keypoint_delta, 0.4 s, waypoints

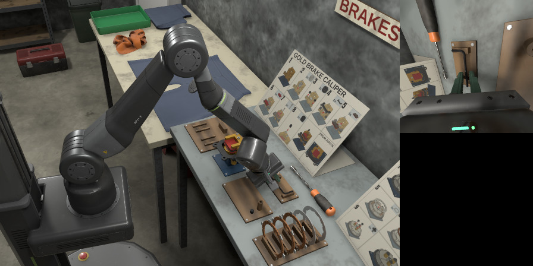R 274 940 834, 48 83 27, -76 55 -34, 14. Base. Camera 970, 2 66 75, 100 -2 0

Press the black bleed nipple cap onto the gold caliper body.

R477457480501508486475513490 B500499500
